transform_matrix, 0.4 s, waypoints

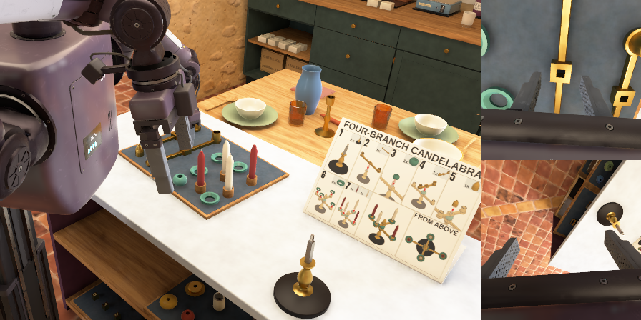R 298 -114 495, 20 0 -98, 0 100 0, 110. L 125 697 66, -1 0 -100, -74 67 1, 50. Base. Camera 446 -691 866, -8 85 -52, 99 13 6
right matrix: -0.981 0.000 0.195 0.298 -0.001 1.000 -0.002 -0.114 -0.195 -0.003 -0.981 0.495; gripper: 0.110
left matrix: -0.670 -0.742 -0.007 0.125 -0.742 0.670 0.002 0.697 0.003 0.006 -1.000 0.066; gripper: 0.050
base: 0.000 0.000 0.000

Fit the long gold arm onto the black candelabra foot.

right matrix: -0.981 0.000 0.195 0.298 -0.001 1.000 -0.003 -0.115 -0.195 -0.003 -0.981 0.494
left matrix: -0.667 -0.745 -0.006 0.124 -0.745 0.667 -0.001 0.698 0.005 0.004 -1.000 0.027
